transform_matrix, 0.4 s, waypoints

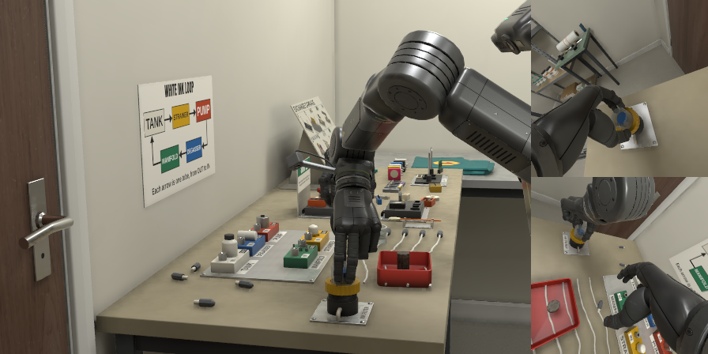R 435 -155 153, 0 0 -100, 76 65 0, 80, tips 15 -1 125, 24 94 125, 6 94 126, -10 40 66, -22 39 60. L 448 85 74, 6 1 -100, 11 -99 0, 41, tips 15 -18 124, 25 -74 126, 6 -74 125, -10 -42 56, -22 -42 51. Base. Camera 427 1301 445, 12 -98 -17, -99 -12 -2
right matrix: -0.649 0.761 0.003 0.435 0.761 0.649 0.001 -0.155 -0.001 0.002 -1.000 0.153; gripper: 0.080; thumb: 0.015 -0.001 0.125; index: 0.024 0.094 0.125; middle: 0.006 0.094 0.126; ring: -0.010 0.040 0.066; little: -0.022 0.039 0.060
left matrix: 0.992 0.109 0.064 0.448 0.108 -0.994 0.011 0.085 0.064 -0.005 -0.998 0.074; gripper: 0.041; thumb: 0.015 -0.018 0.124; index: 0.025 -0.074 0.126; middle: 0.006 -0.074 0.125; ring: -0.010 -0.042 0.056; little: -0.022 -0.042 0.051
base: 0.000 0.000 0.000

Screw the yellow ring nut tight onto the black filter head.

right matrix: -0.649 0.760 0.003 0.435 0.760 0.649 0.001 -0.155 -0.001 0.003 -1.000 0.153; little: -0.021 0.039 0.060
left matrix: 0.992 0.109 0.064 0.448 0.109 -0.994 0.012 0.085 0.065 -0.005 -0.998 0.074; gripper: 0.060; thumb: 0.015 -0.009 0.124; index: 0.024 -0.085 0.126; middle: 0.006 -0.084 0.125; ring: -0.010 -0.041 0.064; little: -0.022 -0.040 0.055
